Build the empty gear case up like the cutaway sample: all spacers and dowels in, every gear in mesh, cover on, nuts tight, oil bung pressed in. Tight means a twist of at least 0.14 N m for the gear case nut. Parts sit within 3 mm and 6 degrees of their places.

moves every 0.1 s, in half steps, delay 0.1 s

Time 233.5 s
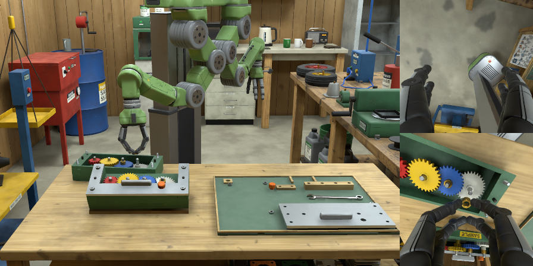C518 R443631609503599484597500523013t518486646i518515646m482506643r482494643e490595672 L571627816500600500518500402126t518574647i518426647m482426647r482574647e537591752

Rt500504498i500492497m500504501r500496501
hold
Rt500505498i500493497
hold
hold
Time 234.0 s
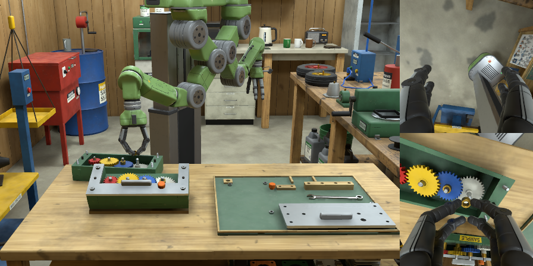C518 R443631609503599485597500523014t518485646i518515646m482510644r482490644e490595672 L571627816500600500518500402126t518574647i518426647m482426647r482574647e537591752

R502500499
hold
hold
hold
R508510499499498498500
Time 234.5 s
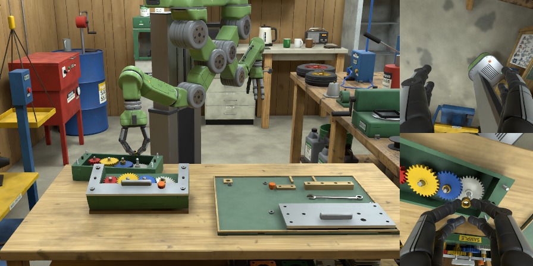C518 R443631609503599485597500523014t518485646i518515646m482510644r482490644e490595672 L571627816500600500518500402126t518574647i518426647m482426647r482574647e537591752

R514522497
R510522498
R504518500
R502520499
R499524498
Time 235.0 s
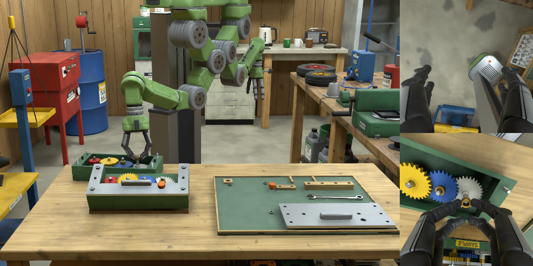C518 R445637609504599484597500524014t518485646i518515646m482510644r482490644e491598673 L571627816500600500518500402126t518574647i518426647m482426647r482574647e537591752

R500524500
R501518502
R500508500
R500502500
hold
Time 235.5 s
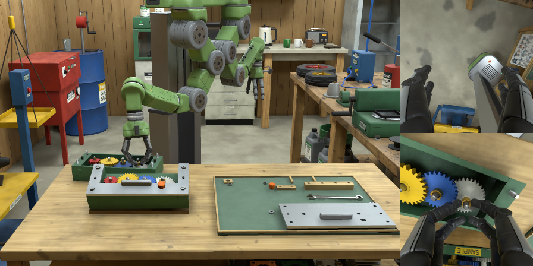C518 R445641608504599484597500524014t518485646i518515646m482510644r482490644e492600674 L571627816500600500518500402126t518574647i518426647m482426647r482574647e537591752

hold
R500498500t500503499i500496499
Rt501500500i500500501
Rt500499500i500501500m500501500r500499500
Rt500498500i500501499m500502500r500498500
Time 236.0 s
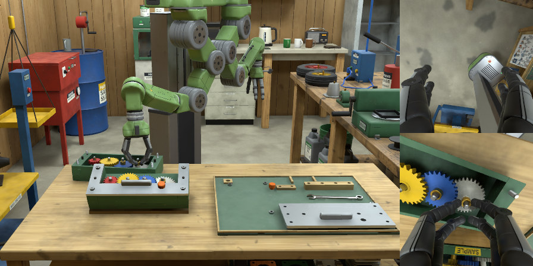C518 R445641609504599484597500524017t519484647i518516647m482510644r482490644e492600674 L571627816500600500518500402126t518574647i518426647m482426647r482574647e537591752

Rt500498500i500502499m500503500r500497500
R500496500t500497500i500503500m500504500r500496500
R500476500t500496499i500504500m500507501r500493501
R500458500t500497500m500507502r500493502
R500452500t500498500i500503500m500506502r500493502
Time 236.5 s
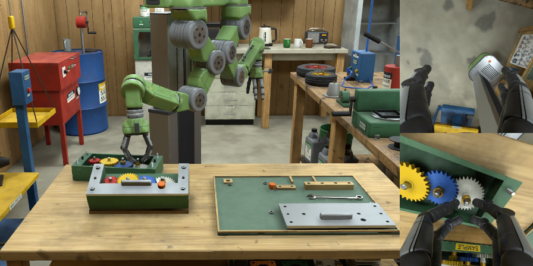C518 R445636608504599484597500524025t518479646i518520646m482517645r482483645e491598673 L571627816500600500518500402126t518574647i518426647m482426647r482574647e537591752

R500456500m500504502
R500474500r500497501
hold
R500500500m500501500
hold
B501500501
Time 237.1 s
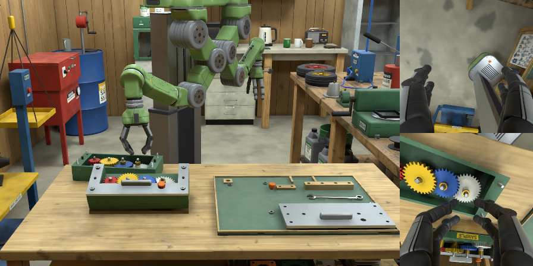C518 R445630608504599484597500524028t518478646i518522646m482521647r482479646e490595672 L571627816500600500518500402126t518574647i518426647m482426647r482574647e537591752

B508501505
B519503514
B531505524
B542507532
B550509537
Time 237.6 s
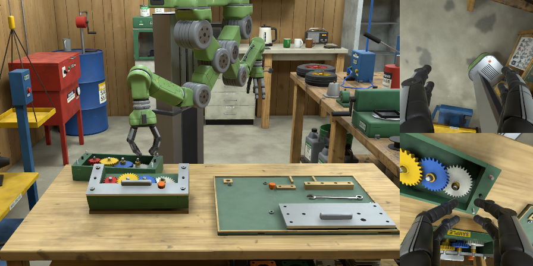C518 R460630603506599484596499529028t518478646i518522646m482522646r482478646e506595668 L574627816500600500523500403126t518574647i518426647m482426647r482574647e547591750

B554510540
B555510541
B552509539
B545508535
B535506527
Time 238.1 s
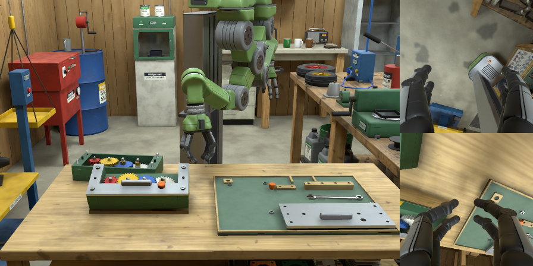C518 R508630589507599486590500543028t518478646i518522646m482522646r482478646e541595660 L590627817499600500538500407126t518574647i518426647m482426647r482574647e570591748

B524504518
B511502509
hold
hold
hold
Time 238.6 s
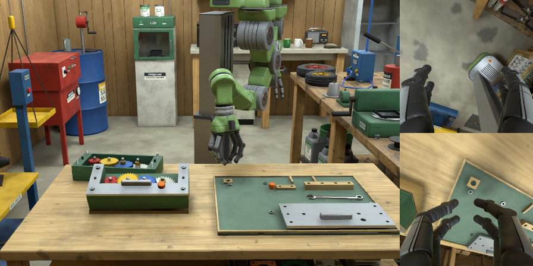C518 R522630587508599486588500547028t518478646i518522646m482522646r482478646e550595660 L593627819500600500542500409126t518574647i518426647m482426647r482574647e575591749

hold
hold
hold
hold
hold
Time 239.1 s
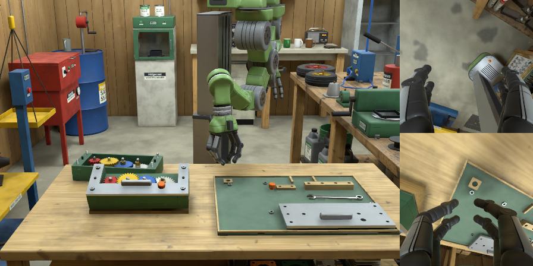C518 R522630587508599486588500547028t518478646i518522646m482522646r482478646e550595660 L593627819500600500542500409126t518574647i518426647m482426647r482574647e575591749

hold
R518498482502492500500t500501500m500499500r500501500
R544498463502482502500t500504499i500494499m500493498r500506498
R561498449502474504500t500501500i500499500m500499500r500501500
R568496442502470502500
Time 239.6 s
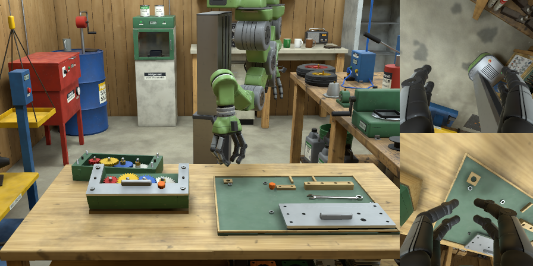C518 R526630583508599488585500553025t518480646i518521646m482520646r482480646e548595657 L592627819500600500542500409126t518574647i518426647m482426647r482574647e575591749

R572496438502470502500i500502501m500503501r500497501
R572496438502470502500
R572498438502470502500t500499500
R572500440502470502500
R572500440500468502500
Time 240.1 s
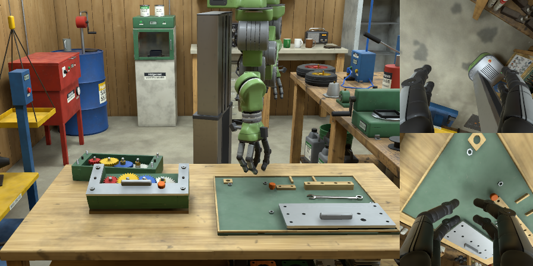C518 R546629566508599494567499575026t518480646i518521647m482521646r482479646e547592642 L593627819500600500542500409126t518574647i518426647m482426647r482574647e575591749

R572502438500468502500
R572504438500470502500
R572504440500470504500
R572506440498470504500
R572506440498470502500
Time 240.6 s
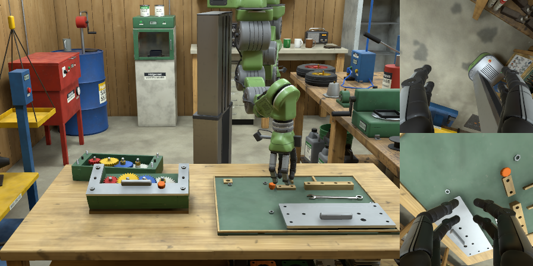C518 R567631547505600499539499592027t518479646i518521647m482521646r482479646e555588620 L593627819500600500542500409126t518574647i518426647m482426647r482574647e575591749

R572508440498468502500
R570510440498468502500
R570510440498470502500
R568510442498472502500
R557508449496474502500
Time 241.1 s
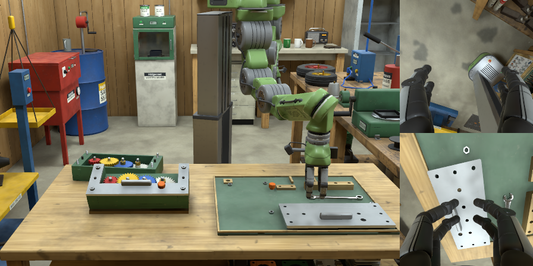C518 R587634530501600502511498599027t518479646i518521647m482521646r482479646e566580601 L593627818500600500542500409126t518574647i518426647m482426647r482574647e575591749

R542506463496480500500
R522502481496490500500
hold
hold
hold
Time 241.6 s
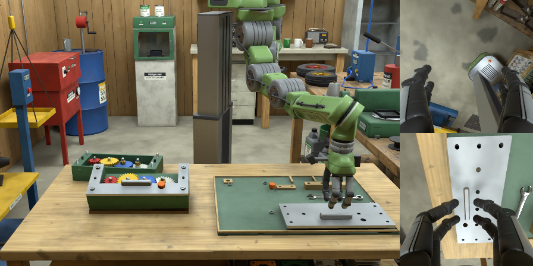C518 R595635523499600501499499600027t518479646i518521647m482521646r482479646e570576596 L593627818500600500542500409126t518574647i518426647m482426647r482574647e575591749

hold
hold
R498498502
hold
hold
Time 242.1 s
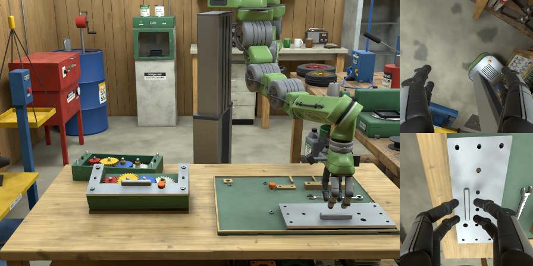C518 R595636523500600500499500600027t518479646i518521647m482521646r482479646e570576596 L593627818500600500542500409126t518574647i518426647m482426647r482574647e575591749

R507514505
R517532506500498498500
R515540504
R508536503t500502500i500497500m500497500r500502500
R502528504t500504500i500495500m500495500r500505500
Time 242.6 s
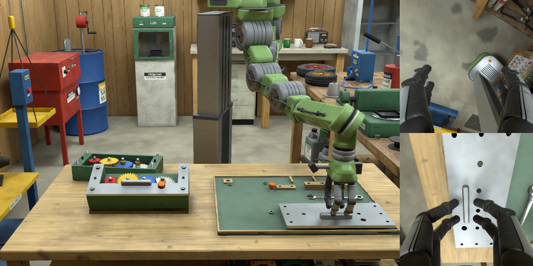C518 R598644524500600500499500600026t518479646i518521647m482520647r482479646e571579596 L593627818500600500542500409126t518574647i518426647m482426647r482574647e575591749

R498518504t500504500i500495500
R496508502t500504500i500495500m500495500r500505500
Rt500504500i500495500m500495500r500505500
Rt500504500i500495500m500495500r500505500
Rt500504500i500495500m500495500r500502500
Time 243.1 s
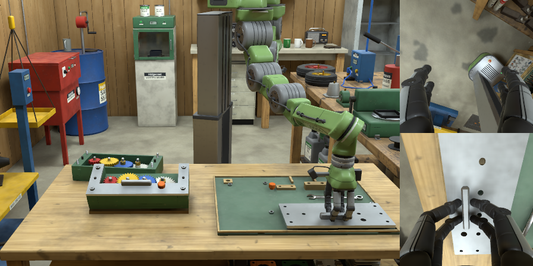C518 R597646524500600500499500600013t518485646i518514647m482514647r482485647e571580596 L593627819500600500542500409126t518574647i518426647m482426647r482574647e575591749

Rt500501499i500498499m500498499r500502499
Rt500515492i500477488m500477488r500523488
Rt500529483i500459472m500459472r500541472
Rt500537474i500451458m500451458r500550458
Rr500549459
R500494502500500500500
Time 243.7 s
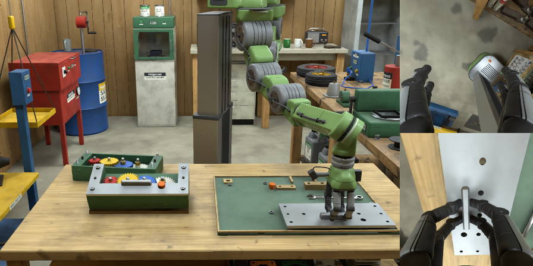C518 R597647524500600500499500600007t518488645i518511645m482511645r482488645e571580596 L593627818500600500542500409126t518574647i518426647m482426647r482574647e575591749

R500488502504500500500t500535476r500548460
R500480502508500499500
R498472502506500499500
R498464502506500499500
R498450502
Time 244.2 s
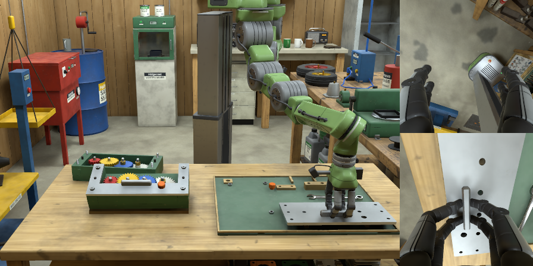C518 R598644524501600505498495600007t518489645i518511646m482511646r482489645e571577594 L593627818500600500542501409126t518574647i518426647m482426647r482574647e575591749

R498430502
R498424504
R498426504
R498428504e503458492
R498428502t500534477i500451457m500451457r500547461
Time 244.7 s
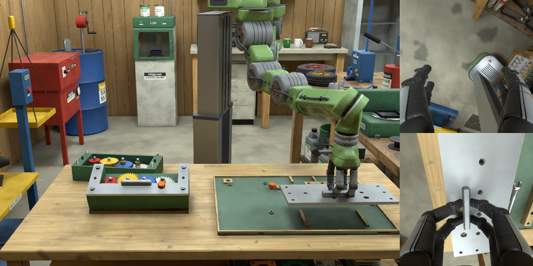C518 R598628524501600505498495600007t518489644i518512646m482511646r482489645e571571594 L593627818500600500542500409126t518574647i518426647m482426647r482574647e575591749

R498436502
R498446502
R498462502
hold
hold
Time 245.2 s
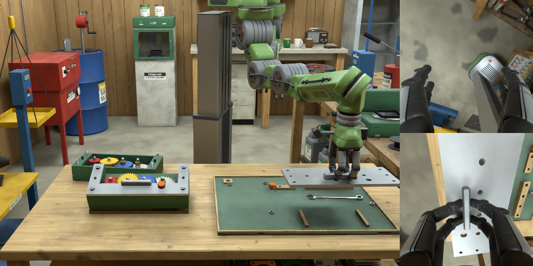C518 R598616524501600506498494600007t518489644i518512646m482511646r482489645e572563593 L593627818500600500542500409126t518574647i518426647m482426647r482574647e575591749

hold
hold
R499492506
R499490508
R499488508502500500500
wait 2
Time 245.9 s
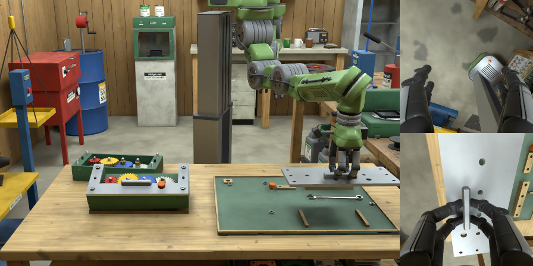C518 R598616524501600506498494600007t518489644i518512646m482511646r482489645e572563593 L593627818500600500542500409126t518574647i518426647m482426647r482574647e575591749

Ri500451456r500547462
R496492502
B495500500
B486500500
B475500500
R489488507 B466500500
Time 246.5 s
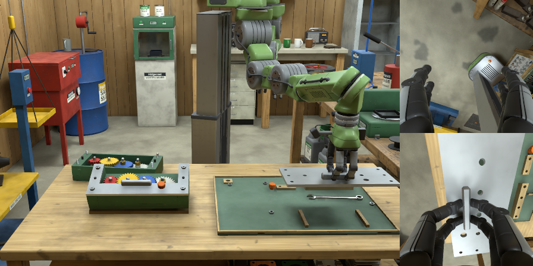C518 R593617525500600506498494600007t518489644i518512646m482511646r482489645e566563595 L588627820499600500542501409126t518574647i518426647m482426647r482574647e570591750

Rt500533478m500451456 B457501501
B449501501
B443500501
B439500501
B436501501
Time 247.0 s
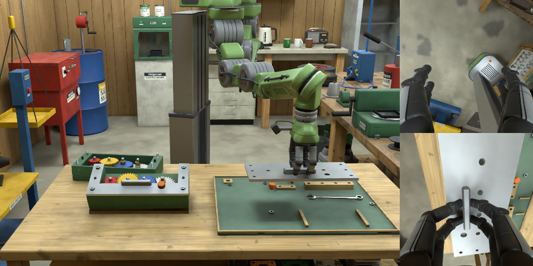C518 R569616533501600506498494600007t518489644i518511646m482511646r482489645e545563601 L563627827500600500542500409126t518574647i518426647m482426647r482574647e549591757

B434501501
B434500501
B436500501
B439501500
B443501500
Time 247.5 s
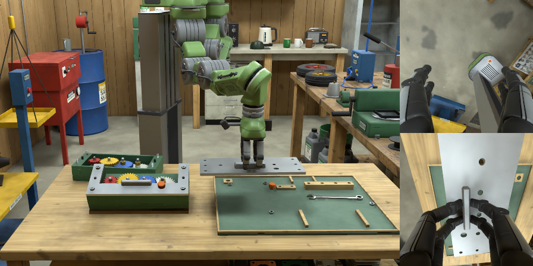C518 R531616544501600506498494600007t518489644i518511646m482511646r482489645e506563613 L525627839500600500543500409126t518574647i518426647m482426647r482574647e508591769

B449500501
B457500501
B466500500
Ri500450455r500547463 B475500500
R506494501502500502500 B484500501
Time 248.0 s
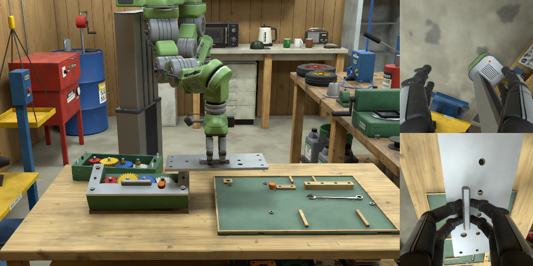C518 R510616551501600506498494600007t518489644i518511646m482511646r482489645e485563619 L503627845500600500543500410126t518574647i518426647m482426647r482574647e487591775

hold
hold
hold
hold
hold
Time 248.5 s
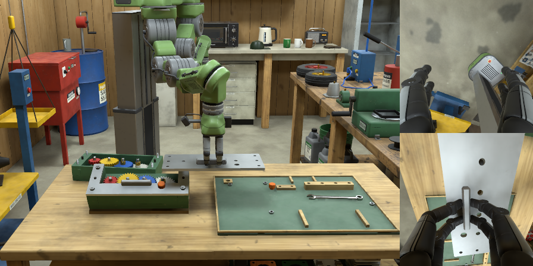C518 R511616551500600507497493600007t518489644i518511646m482511646r482489645e484563619 L503627845499600500543501410126t518574647i518426647m482426647r482574647e485591775

hold
hold
hold
R500494504
hold
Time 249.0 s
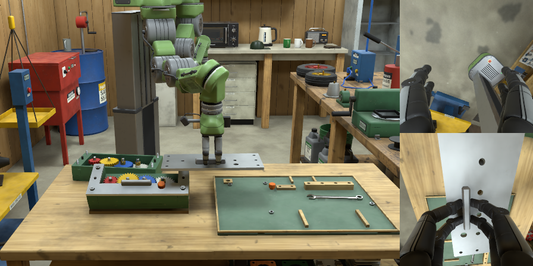C518 R510616551500600506497494600007t518489644i518511646m482511646r482489645e483563619 L502627845500600500543500410126t518574647i518426647m482426647r482574647e485591775

R492490505
R469486509
R441484516502502500500t500533479m500451455r500547464
R416482521502504500500
R402482522502504500500
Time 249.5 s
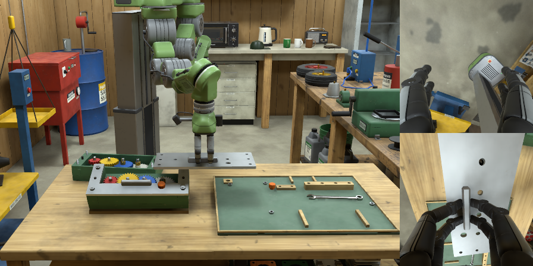C518 R499615553500600506499494600007t518489644i518511646m482511646r482489645e477564623 L502627845500600500543501410126t518574647i518426647m482426647r482574647e485591775

R396484523504504502500
R398486523
R398486523504502500500
R398488525504504500500
R396490525504504502500
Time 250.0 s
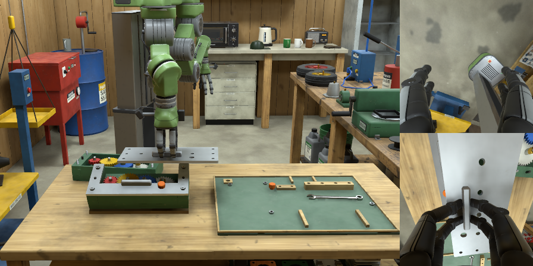C518 R471613559501600507502493600007t518489644i518511646m482511646r482489645e464565630 L502627845500600500543501410126t518574647i518426647m482426647r482574647e485591775

R396492525504504502500
R396492523504504502500
R396494523504504502500
R396496523
R398498523502504502500
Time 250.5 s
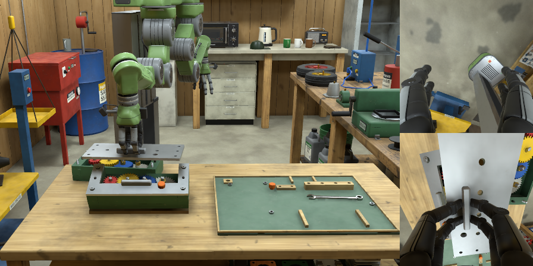C518 R446613564501600509505491599007t518489644i518511646m482511646r482489645e455564634 L502627845500600500543500410126t518574647i518426647m482426647r482574647e485591775

R400498524
R400500524504504500500
R400500522504504500500t500532480i500450454m500451454
R406500522502504502500
R425498518
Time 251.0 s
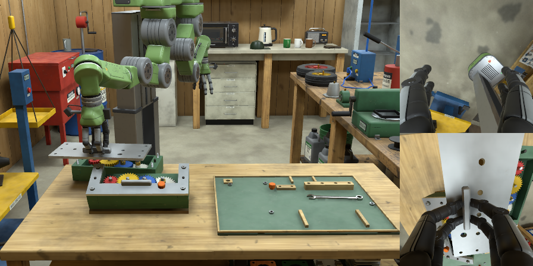C518 R416615570501599510509490599007t518489645i518511646m482511646r482489645e442564636 L502627845500600500543500410126t518574647i518426647m482426647r482574647e485591775

R447498513
R475494509
hold
hold
hold
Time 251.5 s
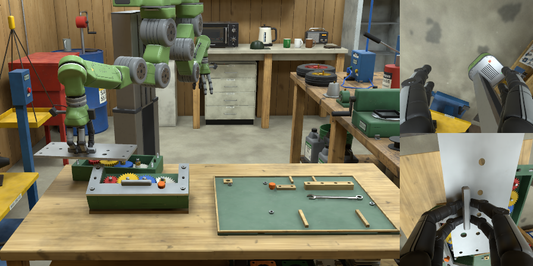C518 R408615572501599510510490599007t518489645i518511646m482511646r482489645e438564636 L502627845500600500543500410126t518574647i518426647m482426647r482574647e485591775

R500494502502502500500
hold
R508492517
R518490538
R528490557i500450453r500546465e523518548
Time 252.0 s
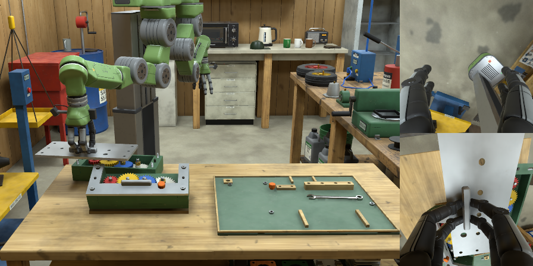C518 R410615575501599510511490599007t518489645i518511646m482511646r482489645e440564640 L502627845500600500543500410126t518574647i518426647m482426647r482574647e485591775

R533490565502498500500
R535494567
R535500567
R531514563
R528528557
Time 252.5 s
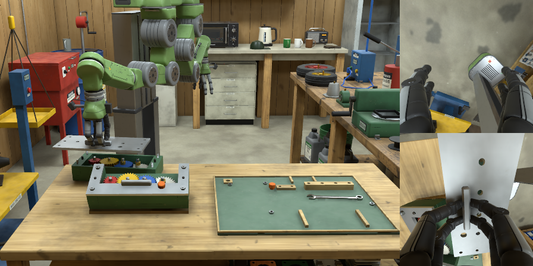C518 R418616591500600509510491599007t518489645i518511646m482511646r482488645e446571653 L502627845500600500543500410126t518574647i518426647m482426647r482574647e485591775

R528538555
R528542553
R525540548
R518536538
R513528525
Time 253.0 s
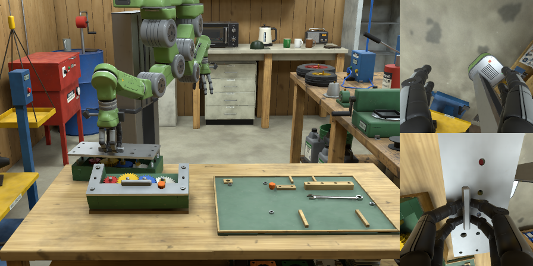C518 R425627605501600510510490599007t518489645i518511646m482511646r482488645e452583667 L502627845500600500543500410126t518574647i518426647m482426647r482574647e485591775

R505518512504500498500
R500510504t500532481m500450453r500546466
R498506502
R500502500
R502502502
